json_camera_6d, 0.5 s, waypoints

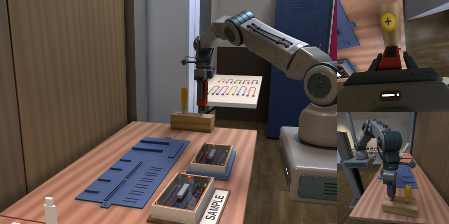R 151 -77 1610, 0 97 24, 36 -23 91, 60. Base. Camera 470, 0 -97 -24
{"arm": {"position": [0.151, -0.077, 1.610], "rotation": [-0.934, -0.088, 0.345, 0.357, -0.226, 0.907], "gripper": 0.060}, "base": [0.000, 0.000, 0.000]}

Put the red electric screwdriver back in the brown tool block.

{"arm": {"position": [0.150, -0.153, 1.592], "rotation": [-0.934, -0.086, 0.347, 0.357, -0.226, 0.906], "gripper": 0.060}, "base": [0.000, 0.000, 0.000]}
